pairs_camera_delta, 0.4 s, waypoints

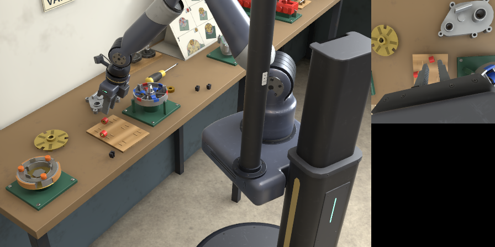R -248 -52 1492, -30 69 66, 41 -53 74, 25. Base. Camera 894, -1 -81 -58

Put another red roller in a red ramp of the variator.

position x=-14 y=+33 z=+24 rotation rx=+0.1 ry=-0.3 rz=+0.1
